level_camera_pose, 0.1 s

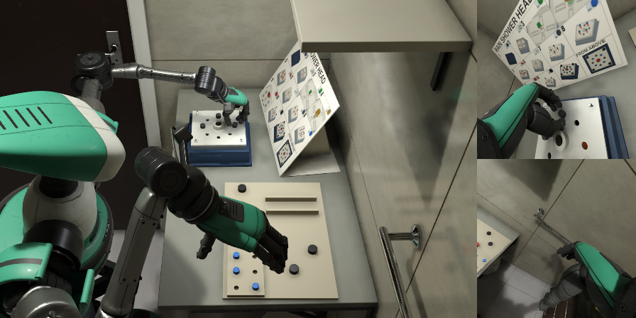R 8 669 491, 0 100 0, 100 0 1, 96, tips 15 -12 123, 21 106 124, 4 106 125, -13 107 122, -28 104 102. L -4 1048 1277, -7 99 10, -85 -1 -52, 22, tips 15 -29 124, 24 -66 126, 6 -65 125, -10 -40 66, -22 -39 60. Base. Camera 1154, 1 69 72, 100 -1 0
R502667373500600500600500501096t500500500i500500500m500500500r500500500l500500500 L499762569493599510415499448022t500500500i500500500m500500500r500500500l500500500 B500500500

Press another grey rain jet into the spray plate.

L500763569485597518415497448022i500499500m499499500r500500499l501500499
